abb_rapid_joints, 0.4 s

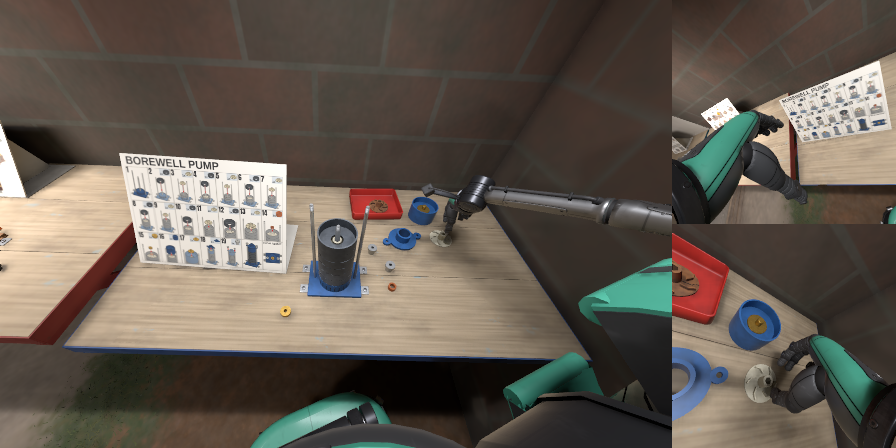R joints 83 84 -103 96 43 -54 77, 461 -547 809, -8 -8 -99, 73 -68 0, 35, tips 15 22 124, 24 72 125, 6 72 125, -10 40 66, -21 39 59. L joints 92 62 -39 120 79 -109 47, 426 247 1210, 0 0 -100, -100 0 0, 96, tips 15 12 123, 21 -106 124, 4 -106 125, -13 -107 122, -28 -104 102. Torso joints 254. Base. Head -20 40. Camera 129 -29 1307, 64 -26 -72, -34 -94 4
T_ROB_R: MoveAbsJ [83.0,84.2,-103.1,96.0,43.2,-54.1,76.5], vmax, fine, tool0;
T_ROB_R: g_MoveTo 34.9;
T_ROB_R: Set_thumb [15.0,21.9,124.1];
T_ROB_R: Set_index [23.7,71.6,125.5];
T_ROB_R: Set_middle [6.0,71.9,124.9];
T_ROB_R: Set_ring [-10.1,39.9,66.4];
T_ROB_R: Set_little [-20.8,38.7,59.2];
T_ROB_L: MoveAbsJ [91.7,62.2,-39.3,119.7,79.4,-109.2,47.2], vmax, fine, tool0;
T_ROB_L: g_MoveTo 96.0;
T_ROB_L: Set_thumb [15.1,12.0,123.1];
T_ROB_L: Set_index [21.1,-105.7,124.2];
T_ROB_L: Set_middle [4.0,-106.2,125.3];
T_ROB_L: Set_ring [-12.5,-106.9,121.5];
T_ROB_L: Set_little [-28.1,-104.4,102.2];
Set_torso [253.9];
Set_base [0.0,0.0,0.0];
Set_head [-20.0,40.1];

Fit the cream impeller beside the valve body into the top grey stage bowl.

T_ROB_R: MoveAbsJ [79.7,83.0,-104.4,93.2,41.5,-46.3,75.0], vmax, fine, tool0;
T_ROB_R: g_MoveTo 34.8;
T_ROB_R: Set_thumb [15.1,21.6,123.9];
T_ROB_R: Set_index [23.6,71.5,125.4];
T_ROB_R: Set_ring [-10.3,40.5,65.8];
T_ROB_R: Set_little [-21.2,39.2,59.2];
